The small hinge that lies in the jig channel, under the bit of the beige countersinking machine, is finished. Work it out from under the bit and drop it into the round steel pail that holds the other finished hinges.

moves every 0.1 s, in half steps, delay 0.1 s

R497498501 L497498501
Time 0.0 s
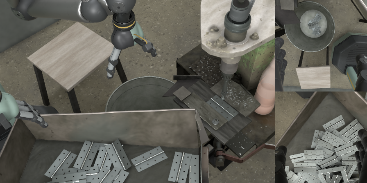C552 R410683364499600500578500563126t500425645i523574647m500574647r477574647e361579320 L481695430501600499422500437126t500576645i523426647m500426647r477426647e404665468

L511502504499502497500
L535510508495504496500
L560520515492508493500
R498500499 L580528520490512488500
L585536522486516484500
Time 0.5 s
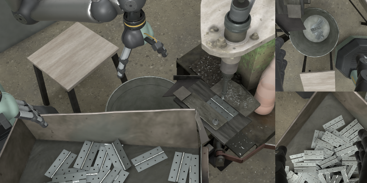C552 R410683364499600500578501563126t500425645i523574647m500574647r477574647e361579320 L492699432504600495419500441126t500576645i523426647m500426647r477426647e406665463

L583540524483518483500
L575544521482520481500
L565548515480520478500
L549548505482520479500
L537548497482522479500
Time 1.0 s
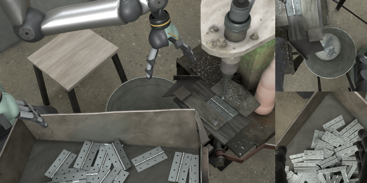C552 R410683364499600500578501563126t500425645i523574647m500574647r477574647e361579320 L513711437517595476411505455126t500576645i523426647m500426647r477426647e413662441

L529546489480522478500
L526546480480522478500
L525542471482520479500
L528542463480520478500
L528534463483518481500
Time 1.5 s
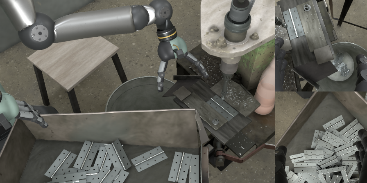C552 R410683364499600500578501563126t500425645i523574647m500574647r477574647e361579320 L522724431527585455405516473126t500576645i523426647m500426647r477426647e423654425

L525524466486514486500
L514512478492508493500
L505502491
L498498499501500498500
hold
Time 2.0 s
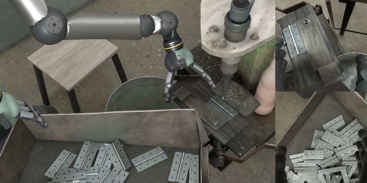C552 R410683364499600500578501563126t500425645i523574647m500574647r477574647e361579320 L527729425530578445405522480126t500576645i523426647m500426647r477426647e432650425

hold
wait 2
L496496501
hold
hold
L499498497
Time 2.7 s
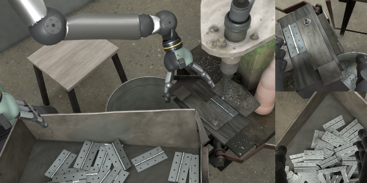C552 R410683364499600500578501563126t500425645i523574647m500574647r477574647e361579320 L527729425530578445405523480126t500576645i523426647m500426647r477426647e431650425

L503510480
L507524462
L509532457
L509532457
L508532467
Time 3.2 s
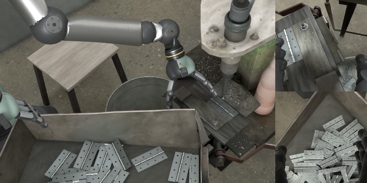C552 R410683364499600500578501563126t500425645i523574647m500574647r477574647e361579320 L528733418530578445405522480126t500576645i523426647m500426647r477426647e432650426

L504530476
L500526487
L498520495
L492512505
L488510515r500503501
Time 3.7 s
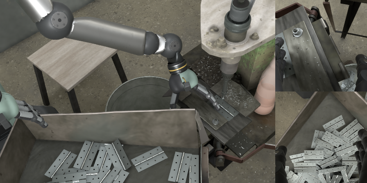C552 R410683364499600500578500563126t500425645i523574647m500574647r477574647e361579320 L530741412531578445405524480126t500576645i523426647m500426647r477423645e435650429

L480506527r500505502
L472500537
L466502541r500504502
L469502540497496503500
L471502534495488502500r500504502
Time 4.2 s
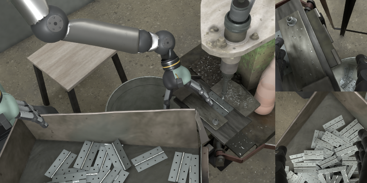C552 R410683364499600501578501563126t500425645i523574647m500574647r477574647e361579320 L525742417531578445405524481126t500576645i523426647m500426647r477424646e431652429

R498498499 L473502528493476502500
L475502523492470499500r500504502
L475504521492466499500
L474504518492466499500
L474506520492466497500r500504501
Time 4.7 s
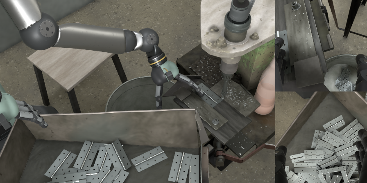C552 R410683364499600500578501563126t500425645i523574647m500574647r477574647e361579320 L519742424542574448410526465126t500576645i523426647m500426647r477425647e425651421

L472512520491466497500
L470522519491466497500r500506502
L467530520492470497500r500508503
L465530521494474500500r500510504
L470512517r500508503
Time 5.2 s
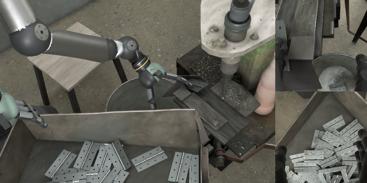C552 R410683364499600500578500563126t500425645i523574647m500574647r477574647e361579320 L512746430561568460428527437126t500576645i523426647m500426647r477424646e422649415

L470496517497496501500e498496493
L473472516e500488481
L479456511r500498499
L487468508r500495498
L495486502
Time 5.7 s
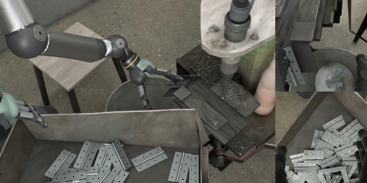C552 R410683364499600500578501563126t500425645i523574647m500574647r477574647e361579320 L505743434564567462432526432126t500576645i523426647m500426647r477431648e421647410

hold
hold
Lr500499500
hold
L497498501
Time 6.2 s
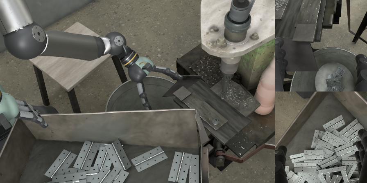C552 R410683364499600500578501563126t500425645i523574647m500574647r477574647e361579320 L505741435563567462432526432126t500576645i523426647m500426647r477427647e421646409

hold
hold
hold
L490474505
L480448508
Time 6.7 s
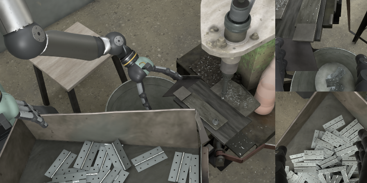C552 R410683364499600500578501563126t500425645i523574647m500574647r477574647e361579320 L505741435563567462432526432126t500576645i523426647m500426647r477426647e421646410

L471426509
L466416511
L471428509e519460466
L478446507e523468478
L488470504498500499500
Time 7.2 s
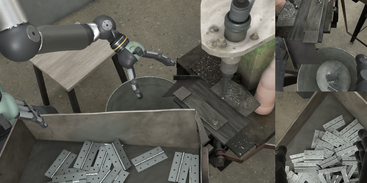C552 R410683364499600500578501563126t500425645i523574647m500574647r477574647e361579320 L498723437564567462432526432126t500576645i523426647m500426647r477426647e422637400

hold
hold
hold
hold
hold
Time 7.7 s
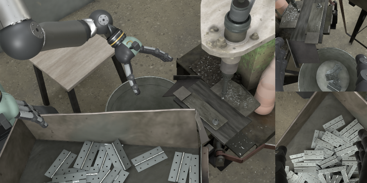C552 R410683364499600500578501563126t500425645i523574647m500574647r477574647e361579320 L497720438564567462432526432126t500576645i523426647m500426647r477426647e424635399

hold
hold
hold
hold
hold
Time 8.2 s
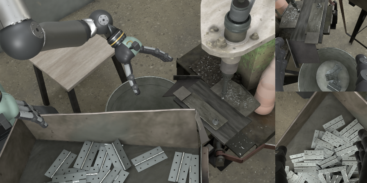C552 R410683364499600500578501563126t500425645i523574647m500574647r477574647e361579320 L497720438564567462432526432126t500576645i523426647m500426647r477426647e424635399

done
